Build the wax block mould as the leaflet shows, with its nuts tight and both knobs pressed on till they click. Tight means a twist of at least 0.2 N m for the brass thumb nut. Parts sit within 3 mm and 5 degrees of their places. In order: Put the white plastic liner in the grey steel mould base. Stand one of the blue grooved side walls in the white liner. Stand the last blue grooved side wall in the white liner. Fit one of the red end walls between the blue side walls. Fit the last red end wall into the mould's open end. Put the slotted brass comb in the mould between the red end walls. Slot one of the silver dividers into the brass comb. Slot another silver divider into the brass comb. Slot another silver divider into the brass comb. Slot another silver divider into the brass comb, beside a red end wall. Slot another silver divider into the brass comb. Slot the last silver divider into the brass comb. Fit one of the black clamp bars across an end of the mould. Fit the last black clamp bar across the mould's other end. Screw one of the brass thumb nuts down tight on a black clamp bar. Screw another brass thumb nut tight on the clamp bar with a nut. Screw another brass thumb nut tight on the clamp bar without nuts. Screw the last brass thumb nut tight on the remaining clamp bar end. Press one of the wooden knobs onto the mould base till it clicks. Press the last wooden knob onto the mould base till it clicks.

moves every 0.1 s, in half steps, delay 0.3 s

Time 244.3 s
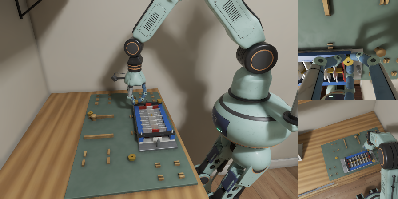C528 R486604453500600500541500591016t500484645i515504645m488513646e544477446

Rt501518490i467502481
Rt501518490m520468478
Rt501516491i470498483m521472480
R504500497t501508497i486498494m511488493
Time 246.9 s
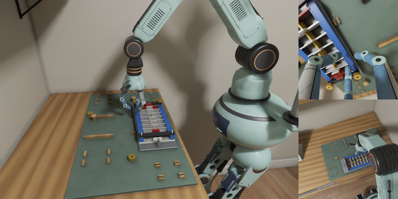C528 R487600429499600500423499563035t500475646i522512646m478513647e547475435

R502500436500398500500
R504500436498398498500
R502500436498398498500
R502500436498398500500
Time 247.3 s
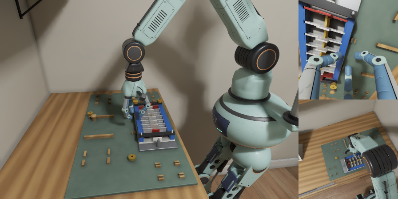C528 R487600416499600500400499500035t500475646i522512646m478513647e547476430

R502500436498398500500
R502500436500398500500
R502500436500398500500
R502500436498398500500
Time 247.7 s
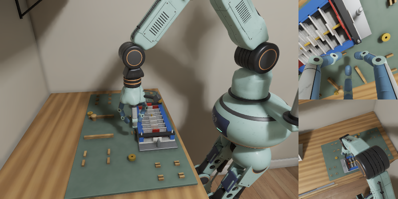C528 R487600402500600499429500430035t500475646i522512646m478513647e547477423

R502500436498398500500
R502502438498400500500
R502506438498402500500
R502518449498420500500
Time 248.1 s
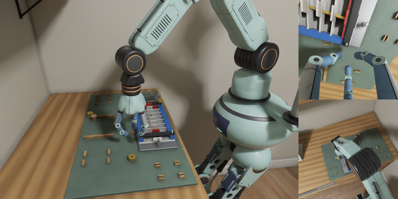C528 R488600388500600500499500400035t500475646i522512646m478513647e546480416

R501532465500442500500
R500534482500466500500
R500526492
R500514498498498500500
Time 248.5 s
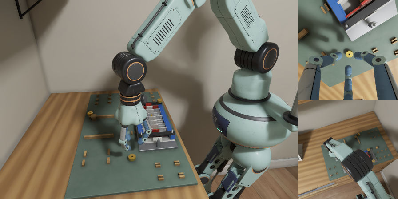C528 R488602375500600500564500423035t500475646i522512646m478513647e546484410

hold
hold
R500504502500492500500
R501508504502482500500
